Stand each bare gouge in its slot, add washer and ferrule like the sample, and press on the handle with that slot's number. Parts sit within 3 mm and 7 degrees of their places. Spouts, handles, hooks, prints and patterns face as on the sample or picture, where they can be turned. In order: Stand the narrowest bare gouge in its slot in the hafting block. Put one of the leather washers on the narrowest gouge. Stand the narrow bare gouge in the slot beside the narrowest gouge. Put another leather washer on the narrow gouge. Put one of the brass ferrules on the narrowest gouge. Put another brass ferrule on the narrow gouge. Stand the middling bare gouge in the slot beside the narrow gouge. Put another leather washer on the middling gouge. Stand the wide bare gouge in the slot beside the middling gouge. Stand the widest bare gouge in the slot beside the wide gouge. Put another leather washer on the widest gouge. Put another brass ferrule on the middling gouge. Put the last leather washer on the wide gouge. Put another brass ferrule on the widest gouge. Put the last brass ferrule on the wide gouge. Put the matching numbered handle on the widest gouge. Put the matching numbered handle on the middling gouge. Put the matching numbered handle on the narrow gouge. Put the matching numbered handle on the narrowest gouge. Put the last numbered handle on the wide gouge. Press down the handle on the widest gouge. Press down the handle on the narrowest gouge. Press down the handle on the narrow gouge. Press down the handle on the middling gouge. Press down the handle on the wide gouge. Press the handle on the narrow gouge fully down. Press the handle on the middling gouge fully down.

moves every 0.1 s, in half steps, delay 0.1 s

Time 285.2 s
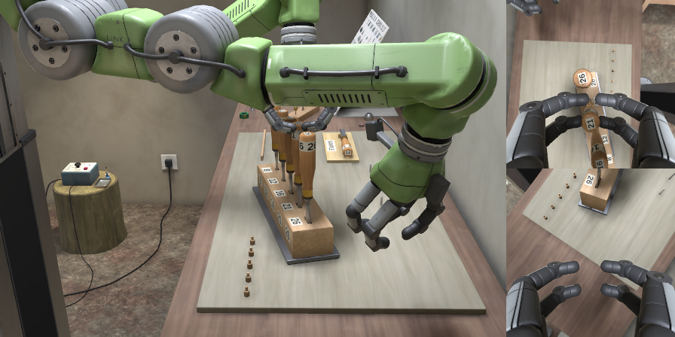C522 R540602429482594529585500553027t518478631i518521631m482521630r482478631e477537434 L514585485498594466400500504007t518513628i518490626m482482630r482518630e452559537

Lt500503501i500496502m500505498r500495498
L498496502t500508502i500490503m500498499r500502499
Lt500511503i500486504m500493500r500507500
Lt500509502i500488502m500492500r500507500
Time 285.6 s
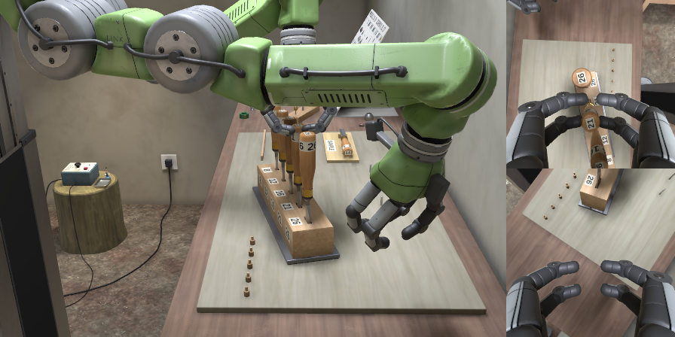C522 R540602429482594529585500553027t518478631i518521631m482521630r482478631e477537434 L514586485498594466400500504013t518516629i518487628m482482630r482518630e452559537

Li500492502r500506501
L498494502r500503501
L498484502t500501500m500499501
L498474502
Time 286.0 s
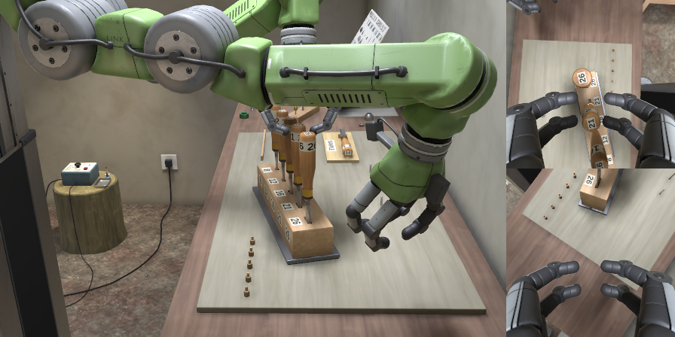C522 R540602429482594529585500553027t518478631i518521631m482521630r482478631e477537434 L514585485498594466400500504034t518525631i518475631m482474630r482525631e452558537

L496470502m500501500
L496472502
L498482502500498500500
L498492502
